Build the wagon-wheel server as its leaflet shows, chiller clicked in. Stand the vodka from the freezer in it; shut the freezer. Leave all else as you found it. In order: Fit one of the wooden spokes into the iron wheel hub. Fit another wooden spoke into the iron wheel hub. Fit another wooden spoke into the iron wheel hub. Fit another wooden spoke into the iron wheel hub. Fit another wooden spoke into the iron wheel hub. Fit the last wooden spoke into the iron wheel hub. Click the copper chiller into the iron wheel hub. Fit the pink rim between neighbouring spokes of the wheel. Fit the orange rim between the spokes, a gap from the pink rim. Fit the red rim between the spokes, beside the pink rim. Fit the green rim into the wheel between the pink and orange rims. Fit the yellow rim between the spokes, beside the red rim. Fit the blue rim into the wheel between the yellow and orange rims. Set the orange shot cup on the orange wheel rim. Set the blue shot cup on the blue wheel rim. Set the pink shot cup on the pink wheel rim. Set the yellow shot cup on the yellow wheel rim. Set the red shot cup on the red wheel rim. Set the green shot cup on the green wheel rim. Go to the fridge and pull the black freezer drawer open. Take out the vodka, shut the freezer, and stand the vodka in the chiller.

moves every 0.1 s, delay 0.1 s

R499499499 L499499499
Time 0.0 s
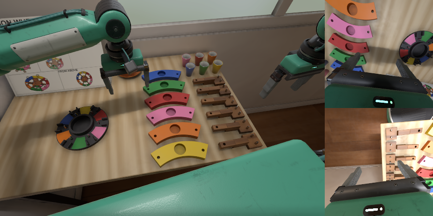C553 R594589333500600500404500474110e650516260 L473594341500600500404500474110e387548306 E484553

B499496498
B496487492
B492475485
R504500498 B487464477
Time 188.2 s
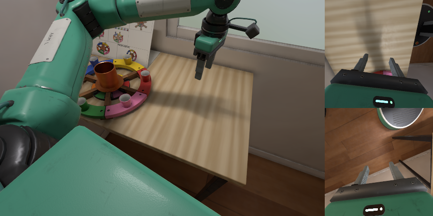C550 R642595239490599509421487560062e631537141 L536578354499600500439500421064e444539368 E532550

R503509533503502505500e524541528
R501508537503501505500
R498507541502500505500e523536540 Le501502500
R495504545501499504500e522533546
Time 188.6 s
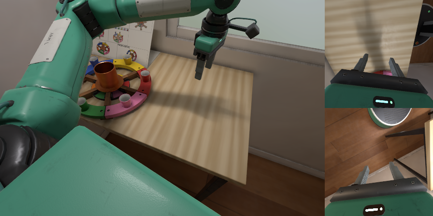C550 R644599253482597515425477561062e641554152 L535578354499600500439499421064e444539367 E532550

R493500548500498502500e521525554
R490498549499498501500e518520556
R488493549498498499500e515513559
R486491549497497498500e512504561
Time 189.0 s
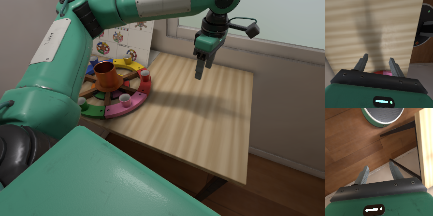C550 R642600273477596514424473560062e650565174 L535578354499600500439499421064e444539367 E532550

R484488548497496497500e509497560
R483485545497496496500e505493558
R483483542497497494500e501491557
R482481538498498493500e499485551
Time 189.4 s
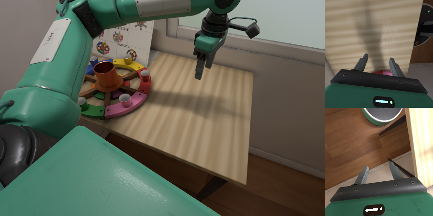C550 R636596294480598508420479557062e654565199 L535578354499600500439499421064e444539367 E532550

R482481534498498493500e496483548
R485481529497498493500e494482543 Le500499500
R486482526498498493500e494481538
R488485520499499493500e493485530 Le501501500
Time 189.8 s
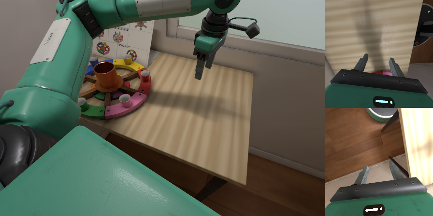C550 R629588310490599503417490555062e653558220 L535578354499600500439500421064e444539367 E532550

R489486516499499494500e493485525
R492490511499499495500e494488519
R495492507
R497495503500500499500 L499499499
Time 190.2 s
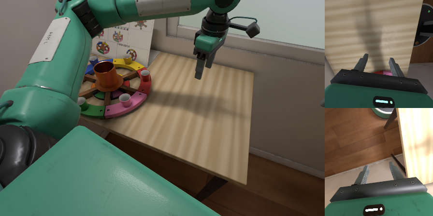C550 R625582317499600500415499553062e651550230 L535578354499600500439499421064e444538367 E532550

hold
R499499500
hold
hold
E497500
